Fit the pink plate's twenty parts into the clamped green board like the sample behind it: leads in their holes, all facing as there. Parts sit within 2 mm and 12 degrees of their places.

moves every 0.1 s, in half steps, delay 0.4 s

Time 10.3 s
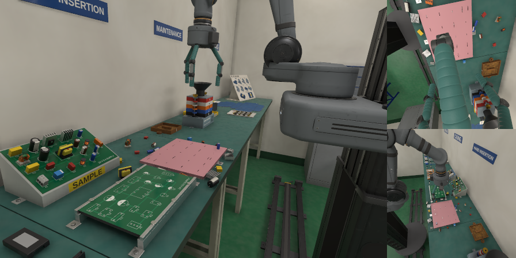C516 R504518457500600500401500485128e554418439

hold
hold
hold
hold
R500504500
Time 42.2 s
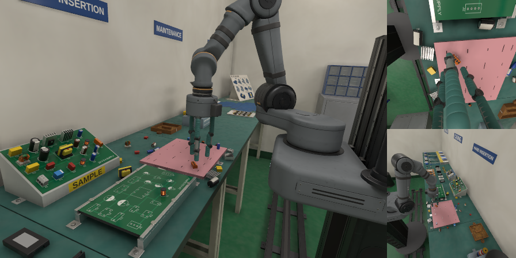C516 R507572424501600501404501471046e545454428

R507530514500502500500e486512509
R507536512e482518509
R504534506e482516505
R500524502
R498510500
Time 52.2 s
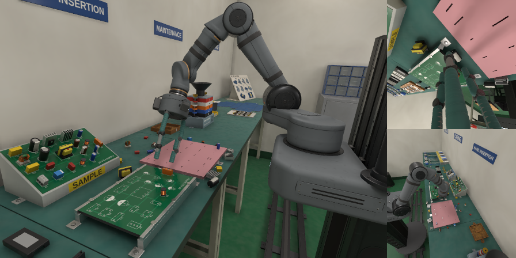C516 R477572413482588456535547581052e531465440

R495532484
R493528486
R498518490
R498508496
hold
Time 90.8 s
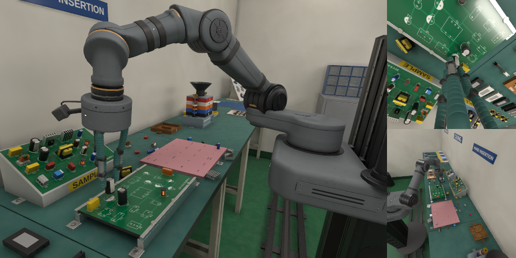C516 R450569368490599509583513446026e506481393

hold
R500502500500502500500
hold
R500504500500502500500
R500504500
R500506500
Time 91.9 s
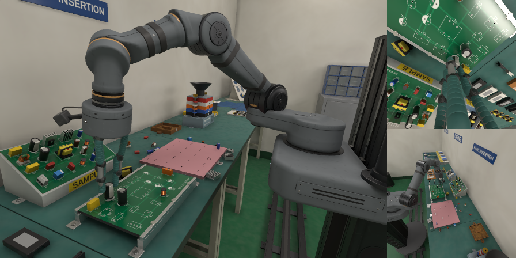C516 R450571368489599509582514444026e506482392

R500504500500500500510
R500504500500500500506
R500502500
hold
R500498500
R500488500
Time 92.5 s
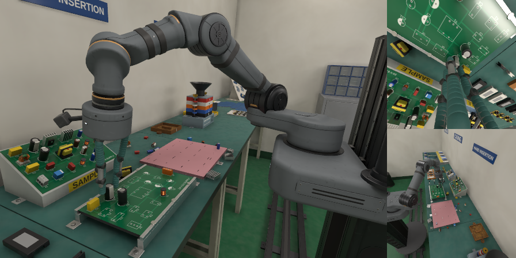C516 R450572368489599509582514444028e506483392

R500478502
R501470514500504500503
R500470532498508500500
R499480566496514498500
R501492598494522496500
R500498616494526496500
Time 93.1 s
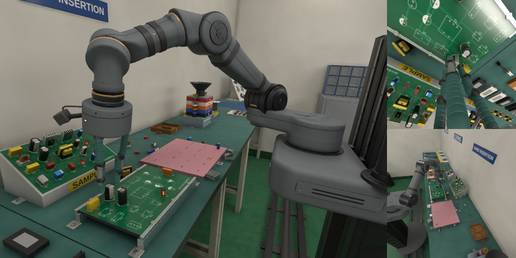C516 R450569368489599509582514444032e506482393

R500500620494526498500
R502500618496526498500
R502500618496528496500
R500500618496528496500
R500500618496526496500e499512566
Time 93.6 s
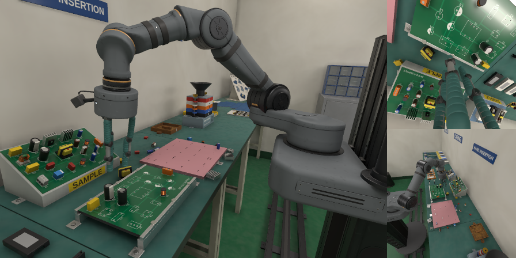C516 R449565388492599507572511431035e508477406

R500500618496526496500
R502500618496526496500
R500500616496526496500
R499504612498526496500
R501518596500522498500
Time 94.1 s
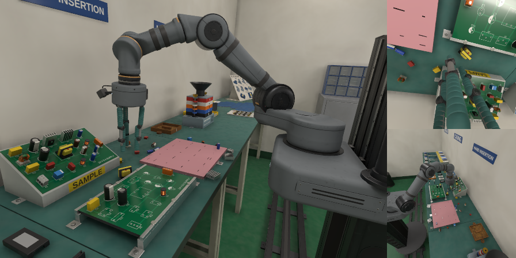C516 R449565420496600503553505415035e509478424

R502534574500516498500
R500546542500510498500
R499546514
R498528500
R500508498
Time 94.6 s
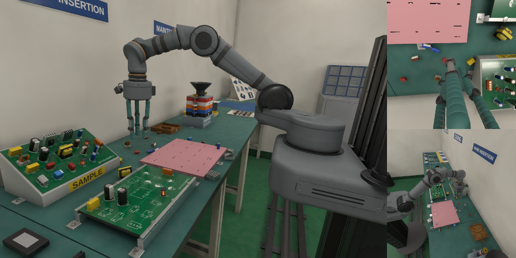C516 R449566450500600500531500405035e507482441

hold
hold
R488516505
R478532509
R478540509
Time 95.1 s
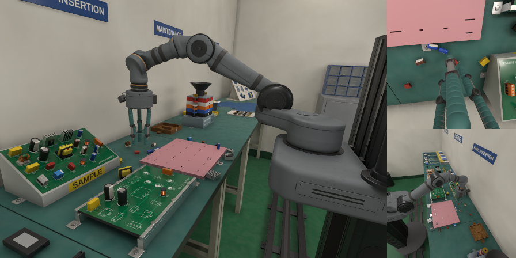C516 R449575455501600500527500404035e504487444

R484538507
R494524504
R498510502
hold
hold
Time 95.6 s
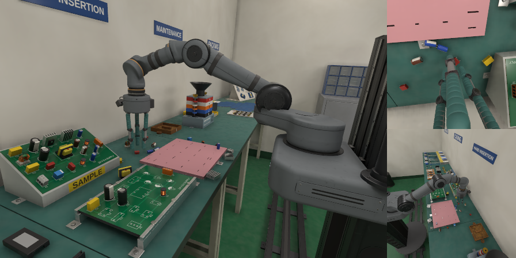C516 R445581457501600500527499404035e501492445

R500500500
R500500500500500500486
hold
hold
hold
hold
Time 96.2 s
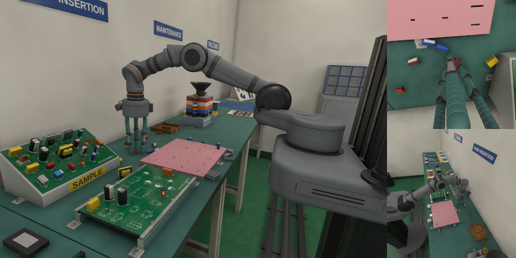C516 R444584457501600500527500404035e500494445

hold
hold
R500500500500500500507
hold
hold
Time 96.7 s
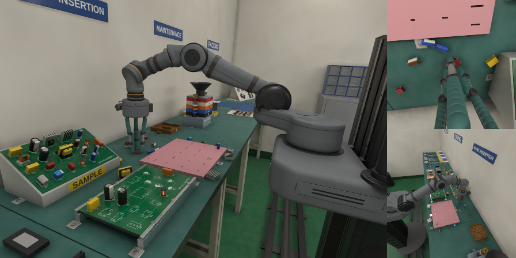C516 R444584457501600500527500404024e500494445

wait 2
R500494500
R500484500
R500468500
R502450498500498500500
R504432492500490498500
R509426482498478496500
R518448461496458492500e503478482
R527476443493440488500
R531494436491432486500
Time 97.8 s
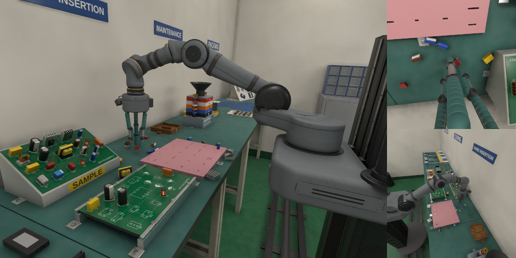C516 R444577457500600500528500404024e501490445

R531500434487430487500
R531502434485430489500
R531500434484430491500
R531500436482430491500
R531500436482430491500
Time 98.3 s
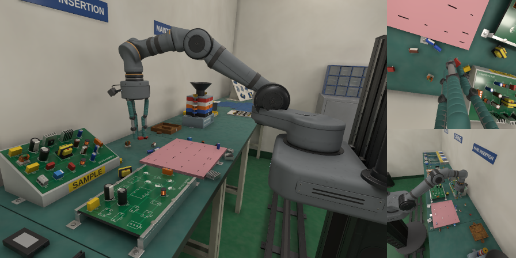C516 R450566446508600497565493424024e502484439

R531500436480432491500
R531500436478432493500
R531500436476432495500
R529500437474434495500
R529500437472434495500e495508476
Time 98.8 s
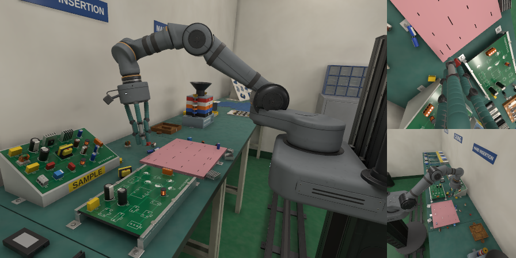C516 R459566429521597491596478482024e501481431

R531500436472434495500
R531498438470436495500
R531498436466436498500
R529500437464436498500
R531500436464438500500
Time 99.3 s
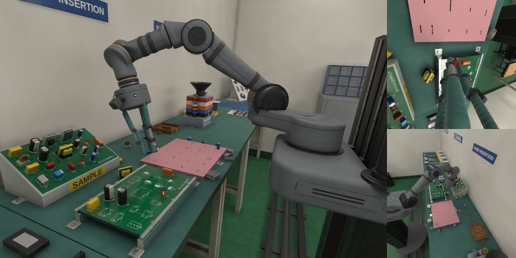C516 R467566411533593487585477548024e500481424

R531500436464440500500
R529498437462440500500
R529500437458440502500
R529500437456442502500
R531498438456442502500
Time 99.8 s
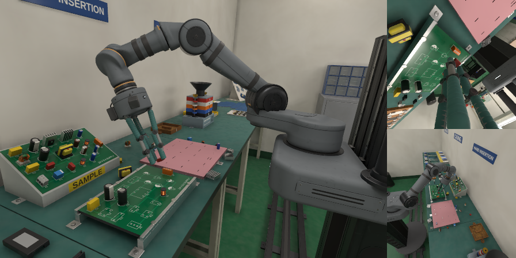C516 R476565394545587482541498591024e498482416

R529498437456444504500
R529500437454446504500
R531498436452446504500
R531498436450448504500
R527502439450450506500e493522470
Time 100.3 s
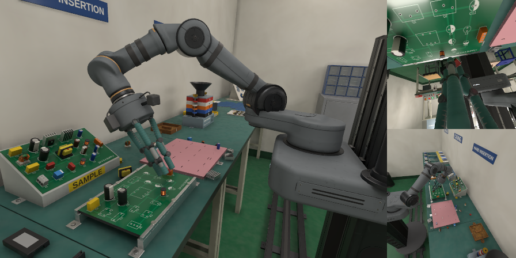C516 R484565377556580477487536593024e496483408

R517518447452454506500e487534473
R506534460460464506500
R493542480476480503500
R484542499490492500500
R482526509
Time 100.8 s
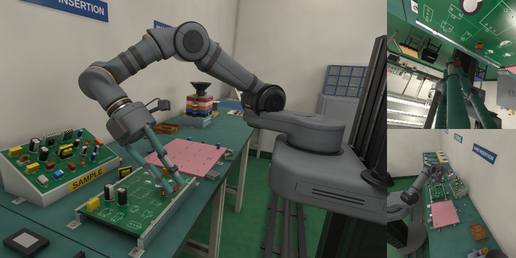C516 R493565360566571474447568551024e494487399

R486510507500502504500
R492498504505502512500
R496496502511500519500
R494496502513500529500
R494498504516500533500
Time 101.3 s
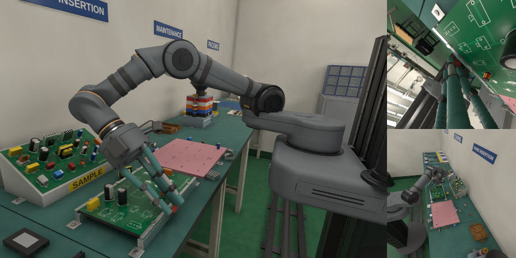C516 R491574356570566472439575526024e488497395

R494498504516500535500
R494500504516500537500
R494502502518500541500
R496502504520500543500
R496504504520500543500
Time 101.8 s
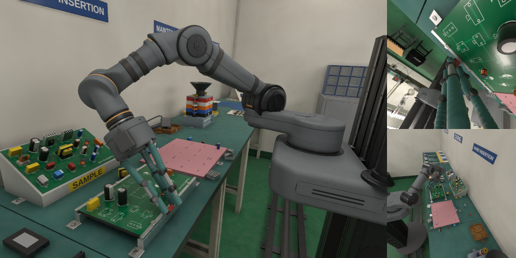C516 R490574356555581478426559532024e497488395

R498504502518500541500
R496502502511500527500e548490496
hold
hold
hold
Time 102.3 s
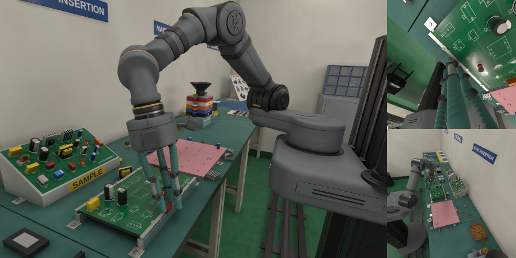C516 R490574356521598493410522539024e516475394

hold
hold
R500498500
R502494498
R490482498500500498500
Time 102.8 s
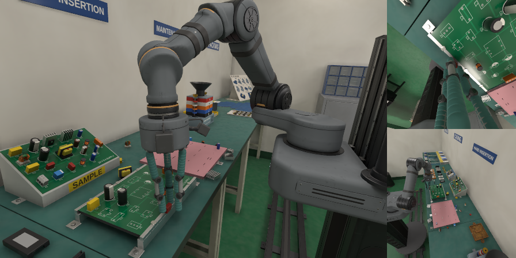C516 R490575356510599497409510539024e522474394

R468476502498500494500
R430480505496500490500
R406490509495498486500
R418510506495498488500
R450524502
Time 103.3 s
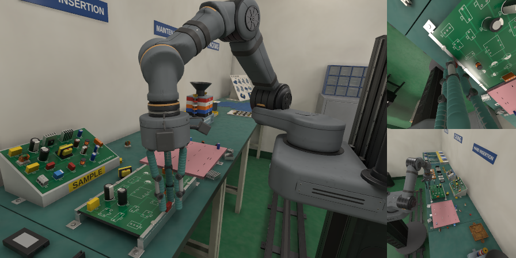C516 R490573356509600497409510539024e522473394

R480518503498500500500
hold
hold
R500500498
hold
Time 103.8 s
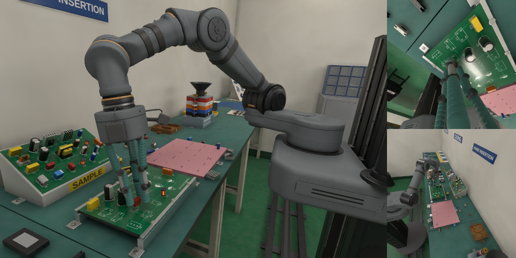C516 R471572357519598494410520538024e505481392

R500502500
R500504500500502500500
R500504500
R500504500
R500506500
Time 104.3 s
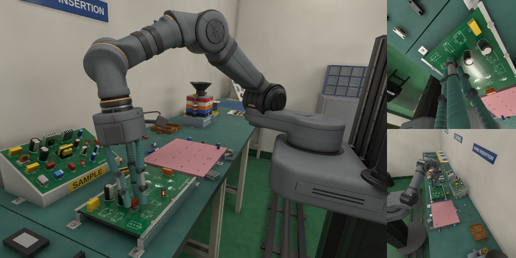C516 R471573357519598493410520538024e504481392

hold
R500502500
hold
hold
R500502500
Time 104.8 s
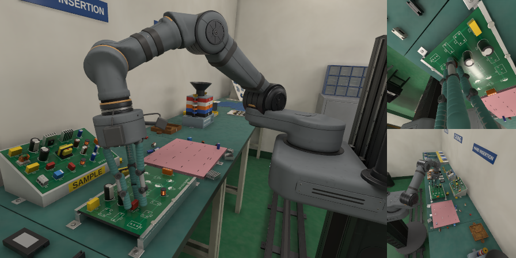C516 R471574357519598493410520539024e504482392

R500504500500500500510
R500504500500500500505
hold
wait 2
R500492500
R502484502500500500521
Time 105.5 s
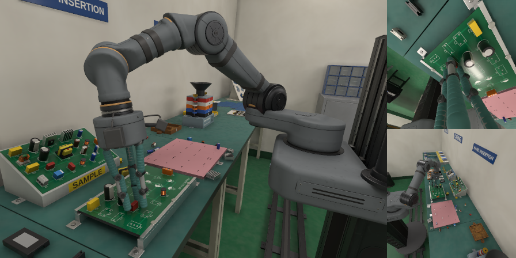C516 R471575357519598493410520539028e504482392

R510474510
R523470523502504502500
R546480550504508504500
R570492575504510506500
R582496586504512508500
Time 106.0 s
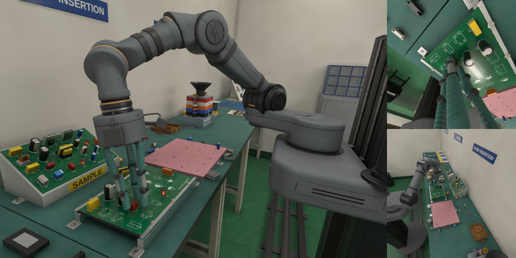C516 R471573357519598493410520539029e504481392

R586498588506512508500
R584500586506512506500
R582500586506512506500e593466556
R584500588506514506500
R586500590506514506500
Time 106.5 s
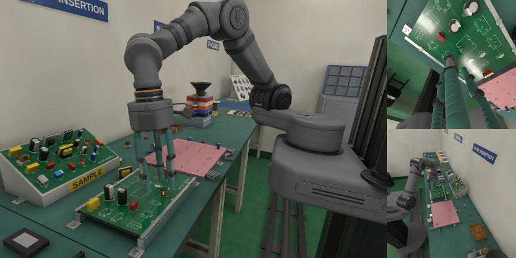C516 R485569372513599495412514546050e521470404

R582502586504512506500
R576506580504512506500
R555518557
R530530531502504500500
R509524512
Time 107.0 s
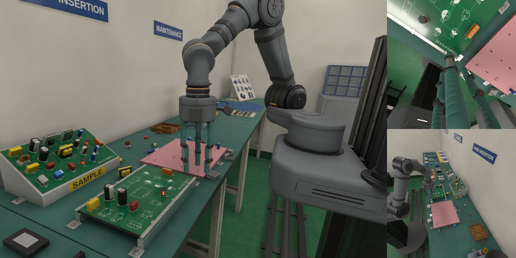C516 R507569397504600499418504557050e546460419

hold
hold
R500500500
R502504500
R508514502
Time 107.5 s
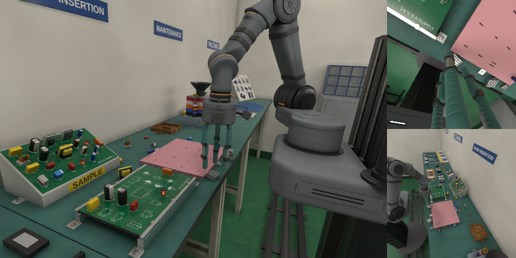C516 R519574410501600500421501562050e557457425

R514526503502500500500
R512534501
R506536500
R502524500
R500510500
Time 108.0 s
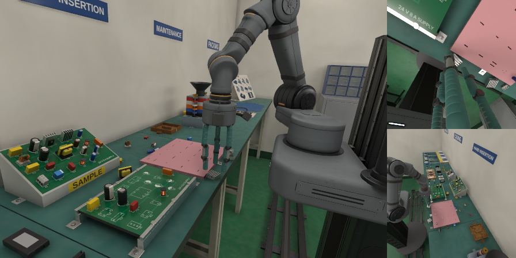C516 R520575410501600500421501562050e557458424

R500502500
hold
R500500500500500500489
hold
hold
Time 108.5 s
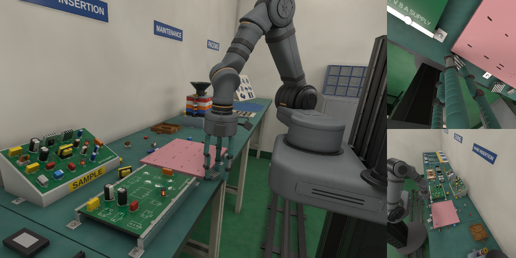C516 R522582410501600501421500562050e553460422

hold
hold
hold
hold
R500502500500500500507
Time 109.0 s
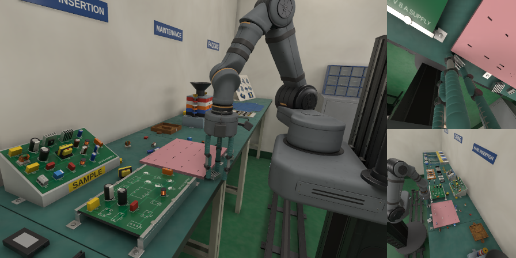C516 R522582410501600501421500562043e553460422

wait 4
R500492494
R500482490
R496474496500496500500
R488472509500488500500
R470480534500470500500
R452488552500454498500
R445496561500446498500
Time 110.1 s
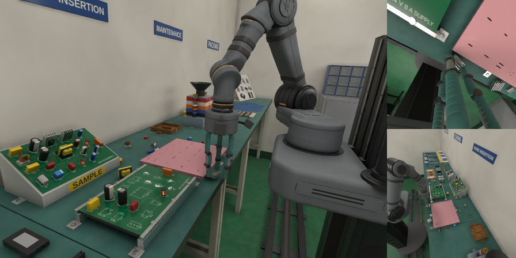C516 R522580409501600501421500561042e554460422

R447502559502446500500
R460512544502460502500e475516515
R477520525502478502500
R490516510502490502500
R496508502
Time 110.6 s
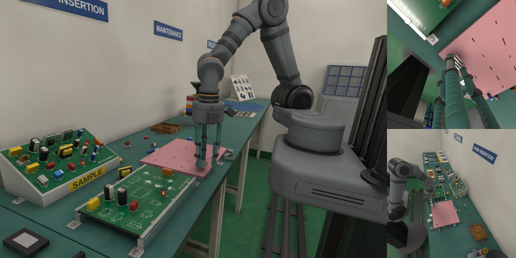C516 R511576420502600500404502529042e551459428

R502504500
hold
hold
hold
R498500500500500500510
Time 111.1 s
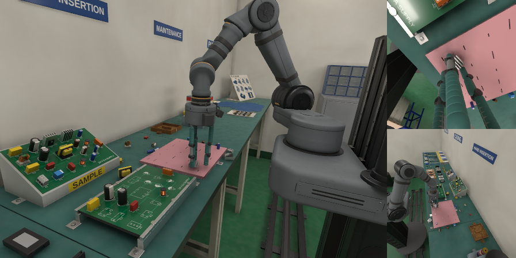C516 R507579425502600501401501514042e545462430

R500500500500500500506
R500500500
hold
hold
R500492500
R500484500500502500500
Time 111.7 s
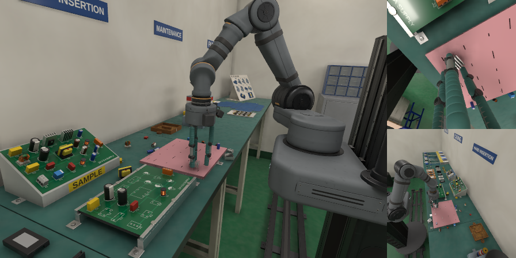C516 R507579425502600501401501515047e545462430

R496480500500522500500
R492480500500544500503
R490482498500560500500
R488486499500568500500
R488490499500572500500
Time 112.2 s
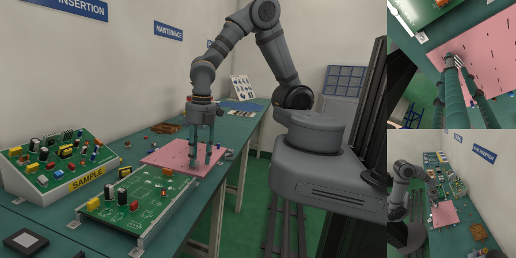C516 R507578425501600501401501515048e547461430

R486492499500574500500
R486492499500574500500
R488492501500574502500
R488492501500574502500e502506500
R488492499500574500500e502510500
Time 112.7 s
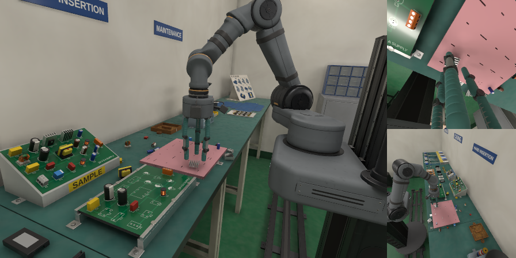C516 R504573424502600501424501565051e547461430

R488492499500572500500e498506500
R486494499500568502500
R492496500500542502500
R498498500500514500500
hold
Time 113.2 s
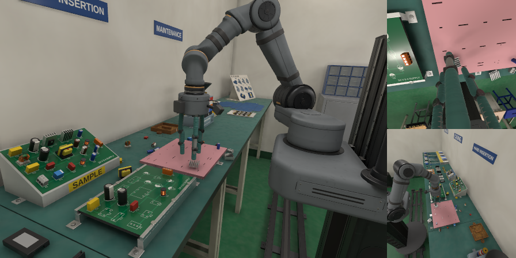C516 R501571424502600501484500599051e546462431

hold
R506508494
R513518485
R517528477
R519534475
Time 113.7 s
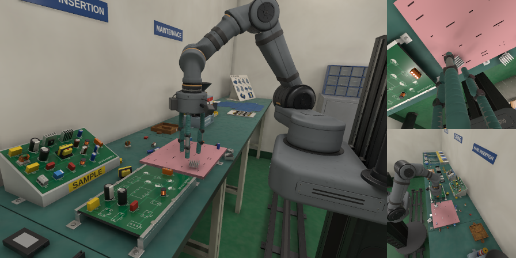C516 R499570424502600500517499599051e546462431

R513532483
R506526494
R502518500
R500510500
hold
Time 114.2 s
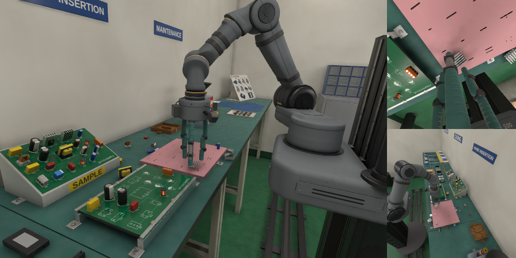C516 R502576420501600501516499599051e545463428

hold
R500500500500500500486
hold
hold
hold
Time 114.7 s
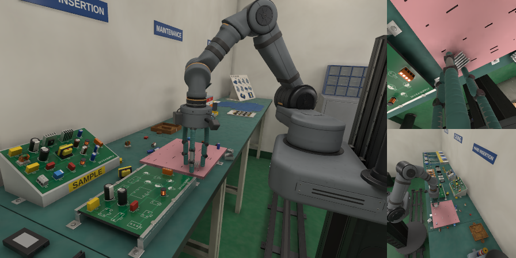C516 R503580419501600500516499599051e543465427

hold
hold
hold
hold
R500494500
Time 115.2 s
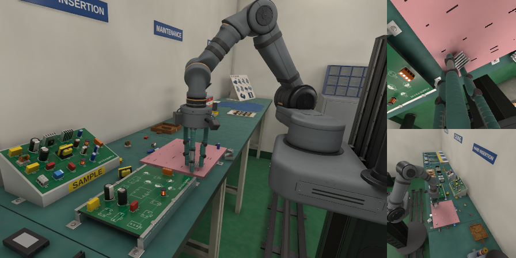C516 R503580419502600501516499599040e543465427

R500484500
R500470500
R500458496498496498500
R501454478494482490500
R500458460489468483500
R499476448487458477500
R501492442483452475500
R503500440479452475500
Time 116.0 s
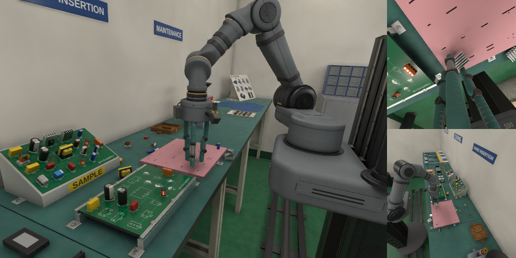C516 R503574419502600500515500599040e546462428

R503500440477452477500
R503500442473454479500
R501500442471454479500
R501500442469456479500
R501500442467458482500
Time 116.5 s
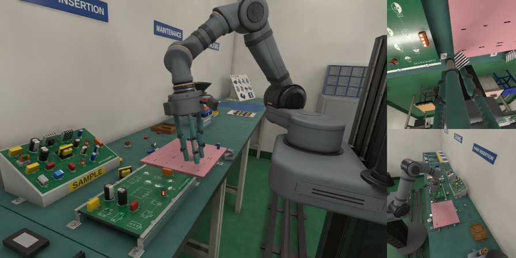C516 R504568405524597491478515597040e534464425

R503500442465458484500
R503498442463460484500
R501500442459462484500
R497504446459466486500
R492516460467474490500
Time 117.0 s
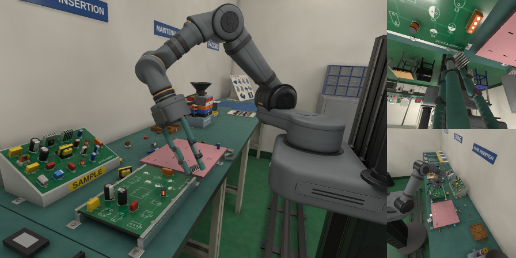C516 R504567389548585481448546572040e517472418

R489526479480484493500
R490520494490492498500
R490506502
R490496504503500512500
R490494504509502522500e536470504
